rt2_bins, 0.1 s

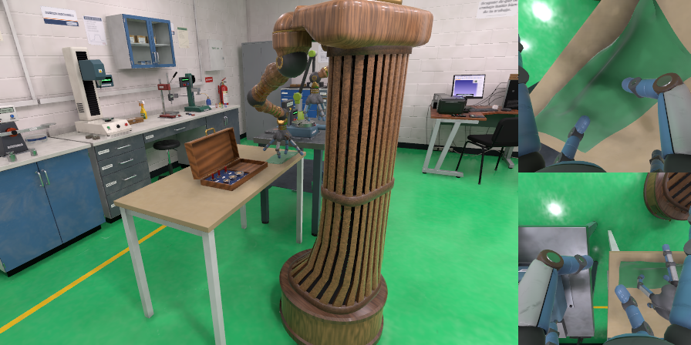R 592 -491 251, 0 0 -100, 38 93 0, 60, tips 0 -40 179, 146 0 157, 0 40 178, -147 0 157. L 649 -228 28, 0 0 -100, -38 92 0, 84, tips 0 52 179, 146 0 157, 0 -52 179, -146 0 157. Base. Camera -815 1125 641, 74 -57 -35, -62 -78 -4

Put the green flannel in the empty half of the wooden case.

0 128 128 128 128 128 128 177 128 128 128 128 128 128 128 128 128 128 128 128 128 128 127 128 128 128 145 128 128 128 128 128 128 128 128 128 128 128 128 128 128 128
